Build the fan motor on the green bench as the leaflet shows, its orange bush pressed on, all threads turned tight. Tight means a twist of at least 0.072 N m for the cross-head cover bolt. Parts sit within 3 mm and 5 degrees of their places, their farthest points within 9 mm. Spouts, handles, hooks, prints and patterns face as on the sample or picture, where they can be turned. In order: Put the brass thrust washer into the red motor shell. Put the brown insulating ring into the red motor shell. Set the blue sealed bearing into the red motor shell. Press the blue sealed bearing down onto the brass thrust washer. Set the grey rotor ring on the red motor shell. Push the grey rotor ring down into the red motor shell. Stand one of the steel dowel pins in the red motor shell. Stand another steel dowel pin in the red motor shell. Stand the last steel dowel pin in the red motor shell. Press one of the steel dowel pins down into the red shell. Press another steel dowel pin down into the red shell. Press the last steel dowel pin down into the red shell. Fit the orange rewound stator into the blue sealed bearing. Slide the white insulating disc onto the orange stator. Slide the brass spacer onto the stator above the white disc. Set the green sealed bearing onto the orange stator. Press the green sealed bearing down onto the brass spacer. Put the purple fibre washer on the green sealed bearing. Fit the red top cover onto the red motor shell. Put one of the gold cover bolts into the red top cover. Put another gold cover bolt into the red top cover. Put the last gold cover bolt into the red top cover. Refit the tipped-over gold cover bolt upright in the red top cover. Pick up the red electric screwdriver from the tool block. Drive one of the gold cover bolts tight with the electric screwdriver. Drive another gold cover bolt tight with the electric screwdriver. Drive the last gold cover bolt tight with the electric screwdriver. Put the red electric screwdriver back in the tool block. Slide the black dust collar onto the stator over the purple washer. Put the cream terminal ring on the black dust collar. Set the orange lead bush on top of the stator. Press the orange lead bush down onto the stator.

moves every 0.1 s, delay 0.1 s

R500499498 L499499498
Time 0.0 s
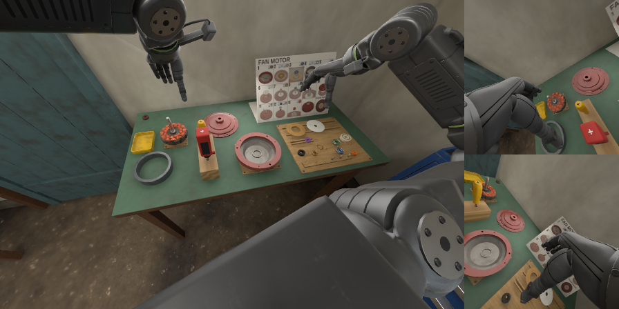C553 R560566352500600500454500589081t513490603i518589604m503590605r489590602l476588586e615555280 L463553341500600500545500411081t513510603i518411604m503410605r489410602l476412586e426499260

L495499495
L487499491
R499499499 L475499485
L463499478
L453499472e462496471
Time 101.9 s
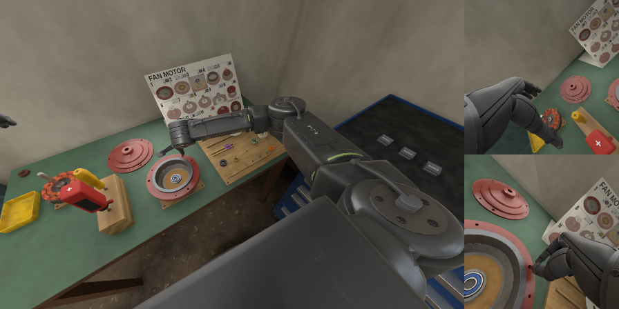C553 R446622343500600500446500584000t512530604i514546606m505537556r492535550l482534545e535569330 L387554297500600500545500411081t513510603i518411604m503410605r489410602l476412586e380517202

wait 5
R501500500
R500501500
R500502499
hold
R501501499
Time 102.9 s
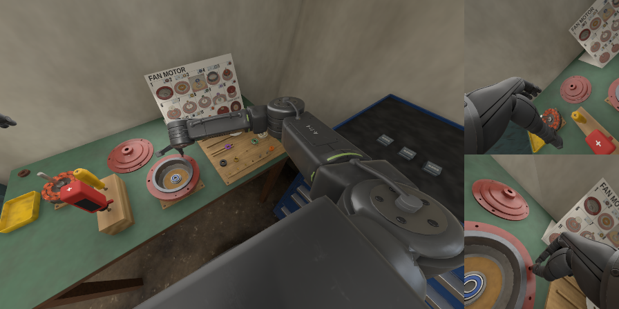C553 R446623343500600500446500584000t512530604i514546606m505537556r492535550l482534545e534569330 L387554297500600500545500411081t513510603i518411604m503410605r489410602l476412586e380517202

R501501500
R501502500t502506498
hold
R502502499
R502502499
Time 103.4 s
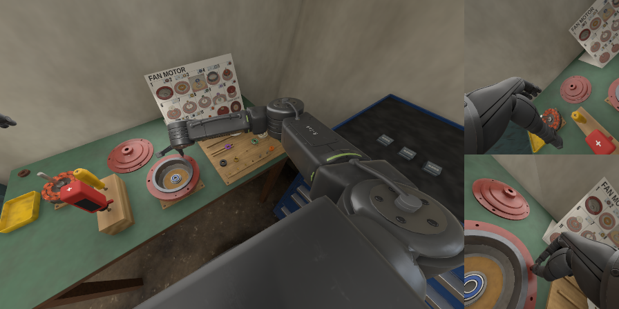C553 R446624343500600500446500584000t513529604i514546606m505537556r492535550l482534545e534570330 L387554297500600500545500411081t513510603i518411604m503410605r489410602l476412586e380517202

hold
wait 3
Rt501508498i502492497
R502501500t501511497i502489496m500500498r499501499
R502502500r499501498l500501499
R501503500m500500498
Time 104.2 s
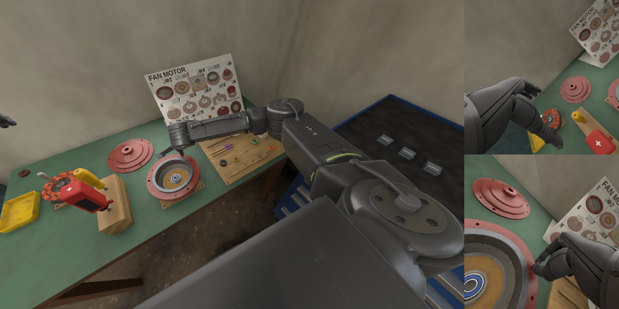C553 R446624343500600500446500584000t513530604i514545606m505537555r491535549l482534544e534570330 L387554297500600500545500411081t513510603i518411604m503410605r489410602l476412586e380517202

R501503500m500501498r500501498l500501499
R501504499l500500499
hold
hold
hold
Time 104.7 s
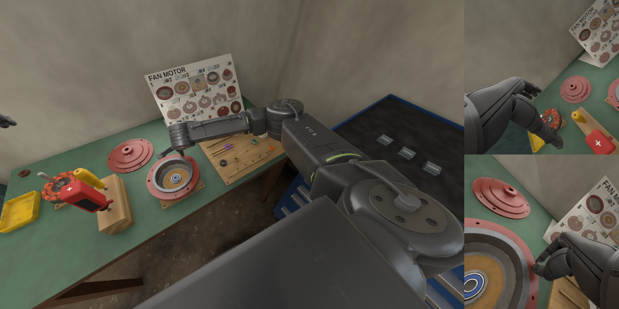C553 R446625343500600500446500584000t513530604i514545606m505538553r491536547l482535543e534570330 L387554297500600500545500411081t513510603i518411604m503410605r489410602l476412586e380517203

hold
R502500500t501508498i501491497
R501498500t500503499i500497499
R501498500t500499500i500501500
R501497500t500499500i500501500
R502492499t500498500i500502500
R502487499t500498500i500502500e499491502
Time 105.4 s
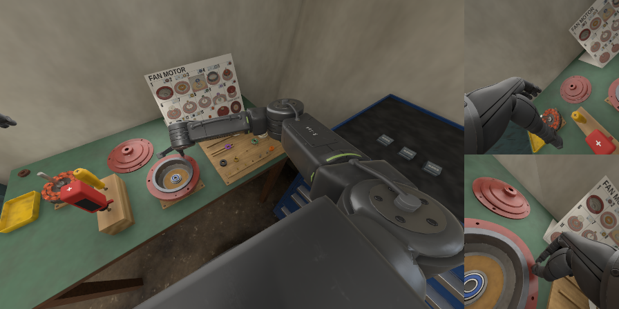C553 R446624343500600500446500584002t513528605i514547606m505538553r491536547l482535543e535570330 L387554297500600500545500411081t513510603i518411604m503410605r489410602l476412586e380517202

R504480499t500495500i499507500m500500501r500499501l500500501e500483504
R508477500t500494500i499509499m500501503r500500503l500499503e505475506
R521481501t500496500m500500504r500499503e519478506
R536489502i500504500m500499506r500498504l501499504
R551497503i500501500m500499504r500498504
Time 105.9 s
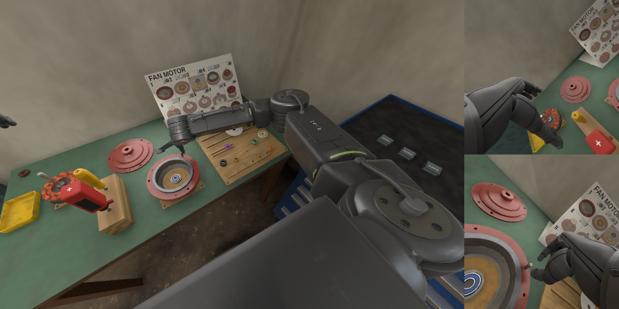C553 R450617343500600500446500584012t513523605i513556605m505538556r492535550l481534546e540562332 L387554297500600500545500411081t513510603i518411604m503410605r489410602l476412586e380517202

R561502503l500500502
R566504503m500500502r500499502l500500501
R569505503r500500502l500500501e565495488
R570506503m500500502l500500501e566493483
R570506503e567495477
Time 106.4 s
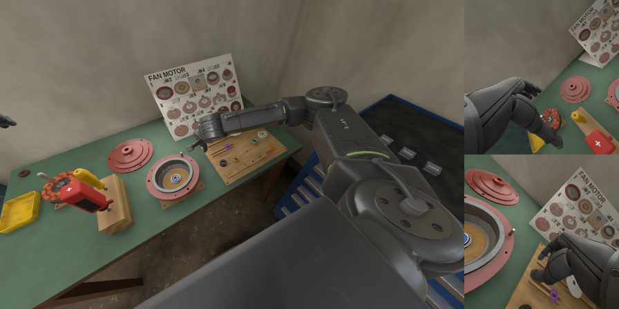C553 R475618345500600500446500584012t513522605i513556605m505537560r492533554l482534548e566561328 L387554297500600500545500411081t513510603i518411604m503410605r489410602l476412586e380517202

R571506503m500500501l500500501
R570505503m500500501r500500501
R570505503l501499501
R569506503
R566507502
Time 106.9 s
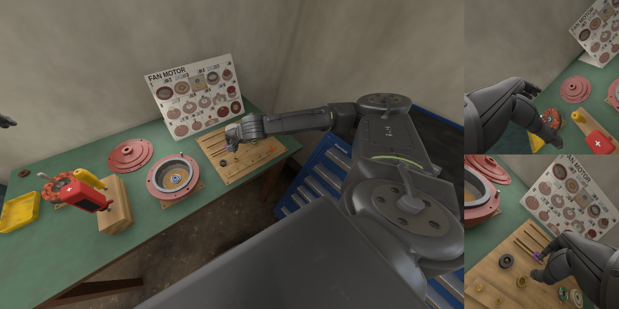C553 R503621347500600500446500584012t513522605i513556605m505537562r492533556l482533550e592558314 L387554297500600500545500411081t513510603i518411604m503410605r489410602l476412586e380517202

R561509502
R552512502
R542516501
R529518501
R517517500
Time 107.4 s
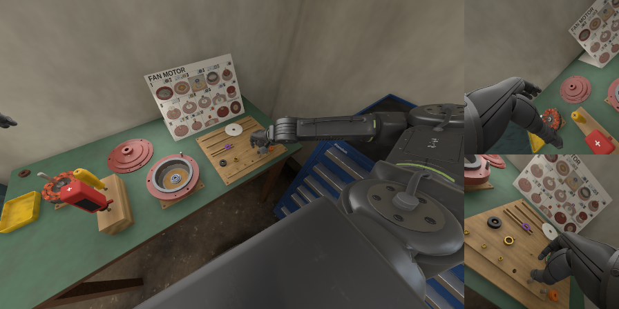C553 R526626348500600500446500584012t513522605i513556605m505537562r492533556l482533550e604555301 L387554297500600500545500411081t513510603i518411604m503410605r489410602l476412586e379517203

R509512500
hold
hold
hold
hold
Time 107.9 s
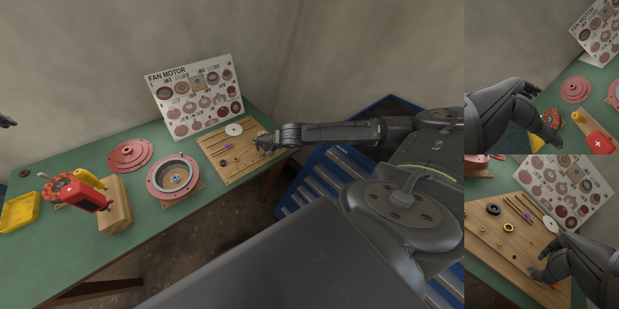C553 R529630348500600500446500584012t513522605i513556605m505537562r492533556l482533550e605555301 L387554297500600500545500411081t513510603i518411604m503410605r489410602l476412586e380517203

hold
R499499499
R498499499
hold
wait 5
R502504499
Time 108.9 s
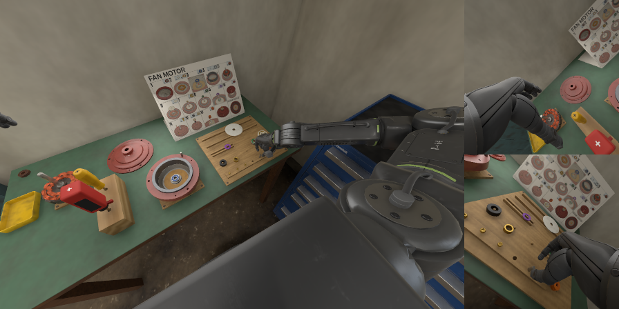C553 R528630348500600500446500584012t513522605i513556605m505537562r492533556l482533550e605555301 L387554297500600500545500411081t513510603i518411604m503410605r489410602l476412586e380517203

R503509500
R503512500
R502512499
R501510499
R500508499
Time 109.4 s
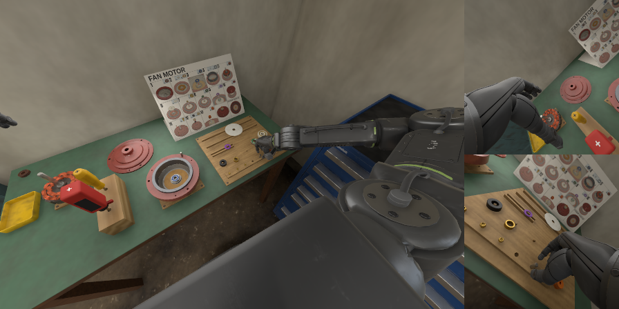C553 R529634348500600500446500584012t513522605i513556605m505537562r492533556l482533550e604556302 L387554297500600500545500411081t513510603i518411604m503410605r489410602l476412586e379517203

hold
hold
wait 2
Rt500503500i500498500
Rt500506500i500496500
Ri500496500
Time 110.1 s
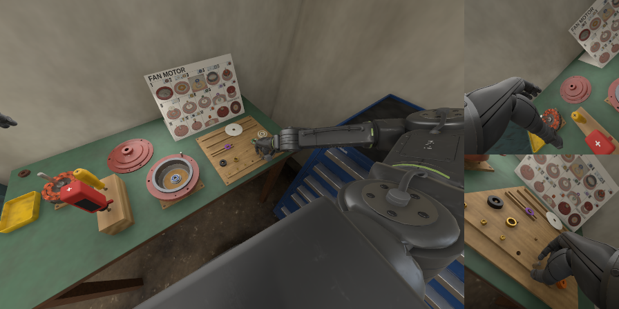C553 R529635348500600500446500584009t513525605i513555605m505537562r492533556l482533550e604557302 L387554297500600500545500411081t513510603i518411604m503410605r489410602l476412586e379517203

Rt500505500i500495500
Rt500505500i500495500
Rt500505500i500495500
Rt500505500i501495500
Rt500503500i500497500
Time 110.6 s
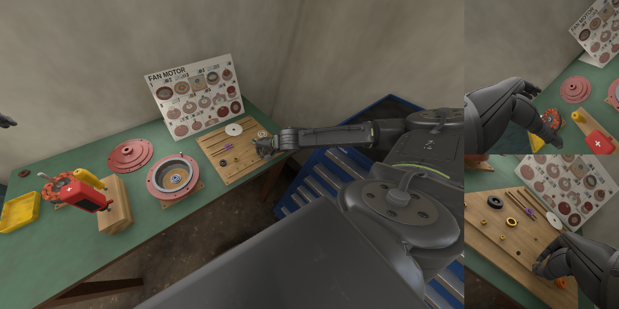C553 R529635348500600500446500584000t513531605i513549606m505537562r492533556l482533550e604557302 L387554297500600500545500411081t513510603i518411604m503410605r489410602l476412586e379517203

Rt500505498i501495498r500501499l500500499
Rt501506497i501494497m500500497r500500498l500500498
Rt501509497i502492497r500500497
Ri501492498l501500498
Rm500500497r500500498l501500498
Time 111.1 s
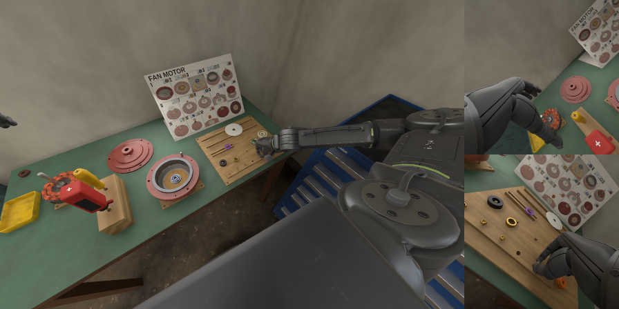C553 R529635348500600500446500584000t513532604i514548605m505537559r492533553l482533548e604557302 L387554297500600500545500411081t513510603i518411604m503410605r489410602l476412586e380517203

Rr500500498
hold
hold
R500491499m500500499r500501498l500501499
R500480499
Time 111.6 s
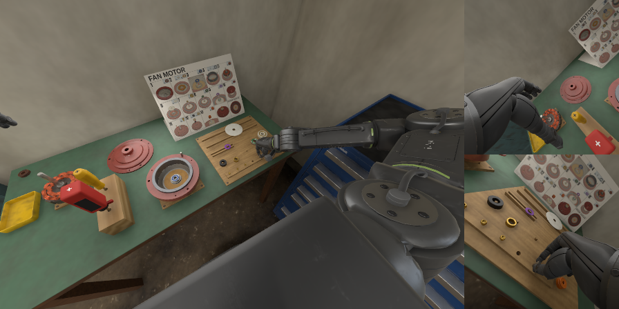C553 R529635348500600500446500584000t513532605i513548606m505537557r492533551l483533546e604557302 L387554297500600500545500411081t513510603i518411604m503410605r489410602l476412586e380517203

R499464499500498501500
R495455498500495501500
R479456493500491500500
R461464486500489500500
R445477482500488500500
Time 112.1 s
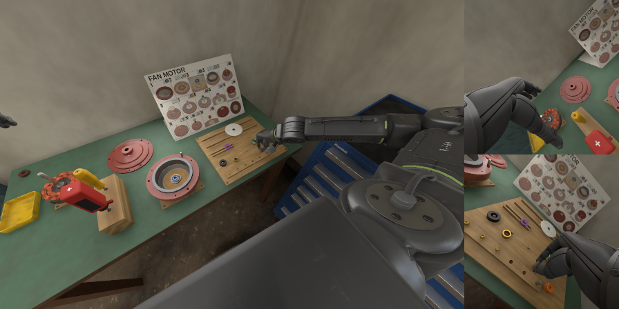C553 R525621347500600500441500581000t513532605i513548606m505537556r492534550l482534546e605554301 L387554297500600500545500411081t513510603i518411604m503410605r489410602l476412586e379517203

R437488479500488500500e467507539
R434495478500488500500
R433497478500488500500
R433498478500488500500
R433499477500488501500
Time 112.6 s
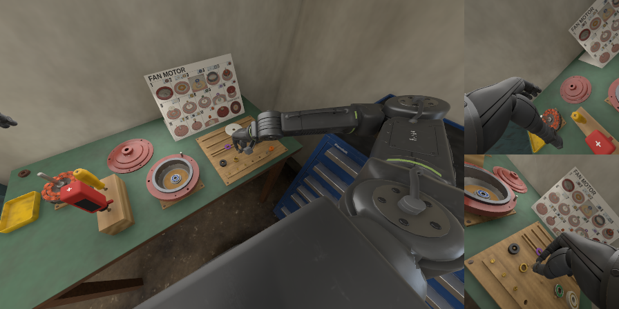C553 R499616339500600500428500569000t513532605i513548606m505537556r492534550l482534546e588558317 L387554297500600500545500411081t513510603i518411604m503410605r489410602l476412586e380517203

R433499477500488501500e440510533
R433499477500488501500e437508529
R433499478500488501500
R433499478500489501500
R433499478500489501500
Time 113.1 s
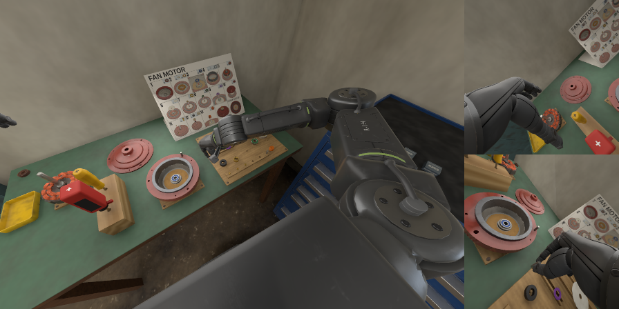C553 R471616330500600500417501556000t513532605i513548606m505537556r492534550l482534546e562562329 L387554297500600500545500411081t513510603i518411604m503410605r489410602l476412586e380517202

R433499477501488501500e433506509
R434499477501488501500e434501505
R435499478501488501500e435501500
R438499480500489501500
R442500481500490501500
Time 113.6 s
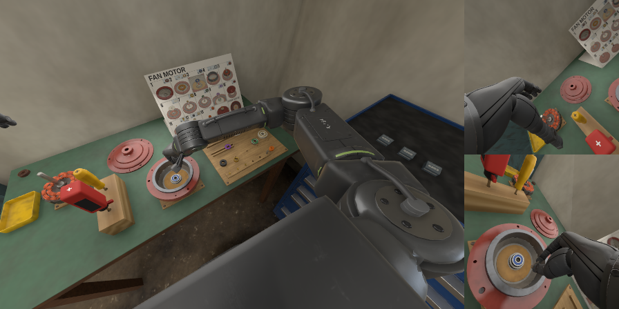C553 R441616320500600500408500540000t513532605i513548606m505537556r492534550l482534546e535563331 L387554297500600500545500411081t513510603i518411604m503410605r489410602l476412586e380517202

R449502483500491501500
R456504485500492501500
R465508489
R473511491500497501500
R483513495
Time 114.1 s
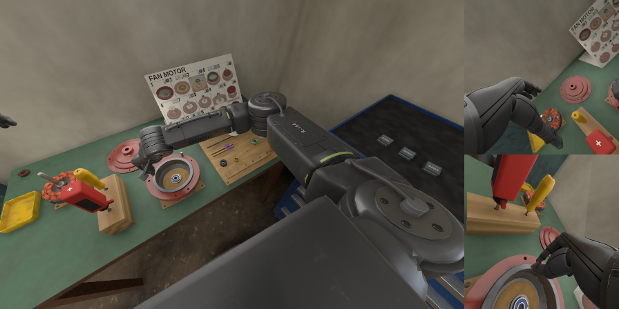C553 R424618315500600500405500531000t513532605i513548606m505537556r492534550l482534546e518566327 L387554297500600500545500411081t513510603i518411604m503410605r489410602l476412586e380517202

R490513497
hold
R500505499
hold
hold
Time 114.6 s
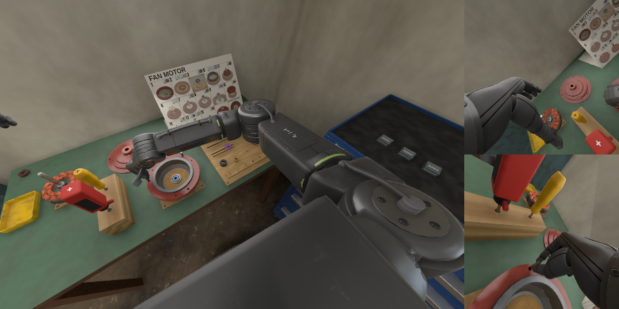C553 R420622314500600500405500530000t513532605i513548606m505537556r492534550l482534546e515568325 L387554297500600500545500411081t513510603i518411604m503410605r489410602l476412586e380517202

R501499500
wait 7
R502499500
R503499500
hold
hold
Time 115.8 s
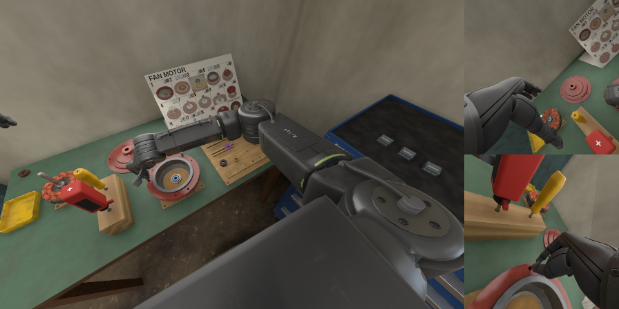C553 R420622314500600500405500530000t513532605i513548606m505537556r492534550l482534546e516568325 L387554297500600500545500411081t513510603i518411604m503410605r489410602l476412586e380517202

Rt501507498m500500499r500501499l500500499
hold
hold
R501500499
R502501499e498497500
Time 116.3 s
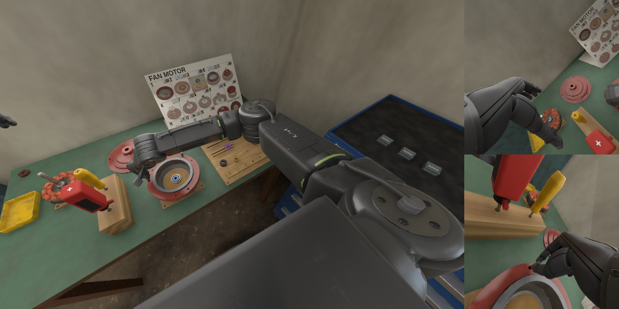C553 R420622314500600500405500530000t513532605i513548606m505537556r492535549l482534545e516568326 L387554297500600500545500411081t513510603i518411604m503410605r489410602l476412586e380517202

R502502499
hold
R502502499
hold
R501502499
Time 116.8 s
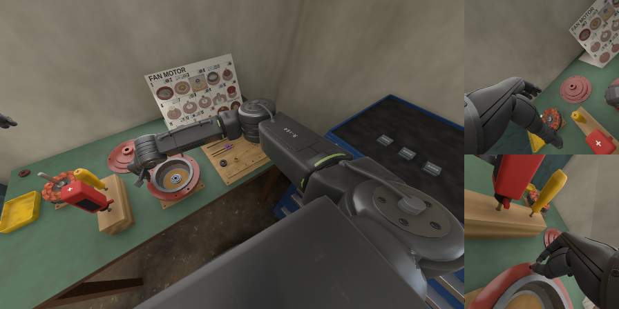C553 R421624314500600500405500530000t513532605i513548606m505537556r492535549l482534545e516568326 L387554297500600500545500411081t513510603i518411604m503410605r489410602l476412586e380517202

R501502500
R501502500
hold
R502501499
hold
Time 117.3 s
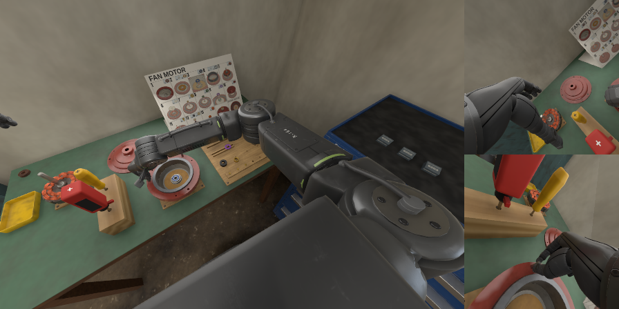C553 R420624314500600500405500530000t513532605i513548606m505537556r492535549l482534545e516568325 L387554297500600500545500411081t513510603i518411604m503410605r489410602l476412586e380517202

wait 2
Rt502511497i502489496l500501500
R501501500t502512496i502488495m500500498r499501499l500501499
R501502500
R501503500m500500498r500501498l500501499
R501504499i502488496
Rl500500499
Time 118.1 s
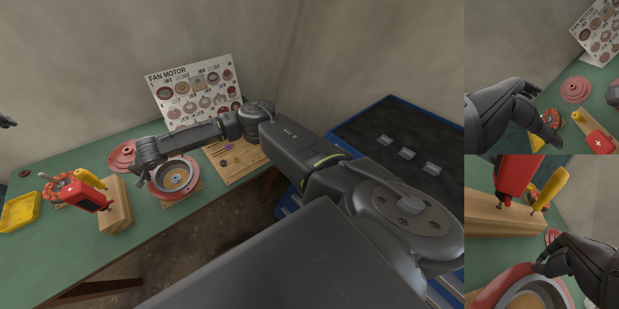C553 R420625314500600500405500530000t513532605i513547605m506538554r492536548l482535544e515569325 L387554297500600500545500411081t513510603i518411604m503410605r489410602l476412586e380517203

hold
R502503500
hold
hold
hold
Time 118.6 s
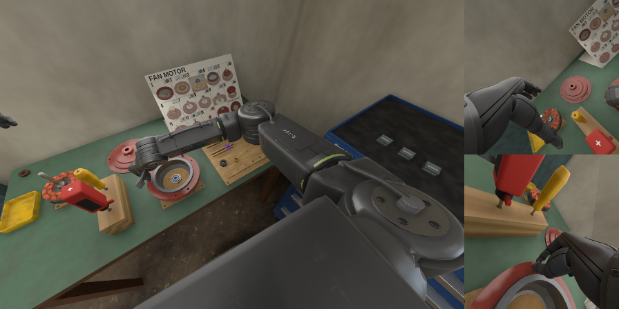C553 R420625314499600500405500530000t513532605i513547606m506537553r492536547l482535543e516569325 L387554297500600500545500411081t513510603i518411604m503410605r489410602l476412586e380517203

R501500499t501509498i501491497
R501498499t500503499i500497499
Rt500499500i500501500
R502497499t500499500i500501500
R502492499t500498500i500502500
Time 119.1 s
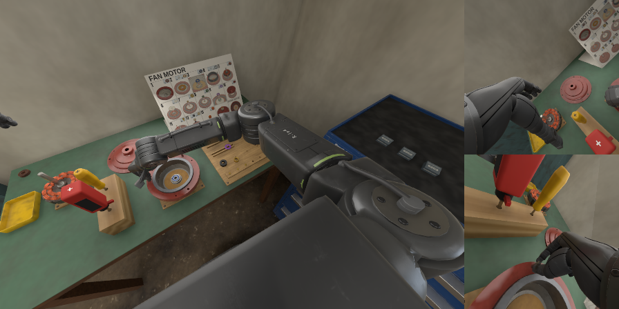C553 R421625314500600500405500530000t513531605i513549606m506537553r492536547l482535543e516569325 L387554297500600500545500411081t513510603i518411604m503410605r489410602l476412586e380517202

R502486500t501498500i500502500
R505480501t500494499i499505499m500500501r500499501l500500501
R510477503t500492499i499507499m500499504r500500503
R523481507i499505500r500499503l501498504
R538489512t500496500i500503500m500498504r500499506l500499503
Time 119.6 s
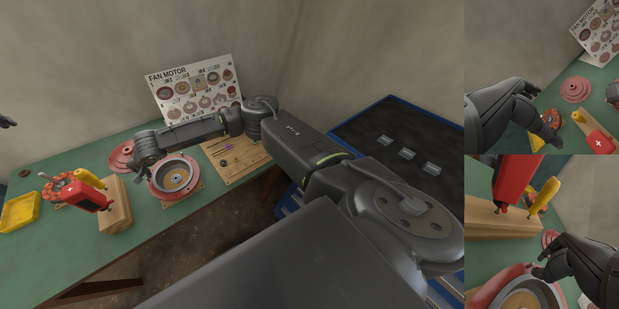C553 R425617315499600500405500530011t513523604i512556605m506536557r492535550l482534545e519565327 L387554297500600500545500411081t513510603i518411604m503410605r489410602l476412586e380517203

R552496517t500499500m500500505l501499505e548495513
R561501520r500499504e558494512
R566503521r500499502l501499502
R569504521m500500502l500500501
R569504522r500500501l500500501
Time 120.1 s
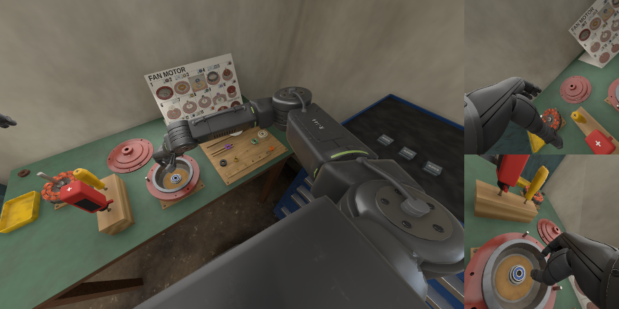C553 R447617323499600500405499530012t513522604i513557605m506536561r492534555l482533549e543563332 L387554297500600500545500411081t513510603i518411604m503410605r489410602l476412586e380517202

R570504522500500499500l500500501
R570504522e569491488
R571504522e567489483
R570505522e564488479
R570505522e560488475
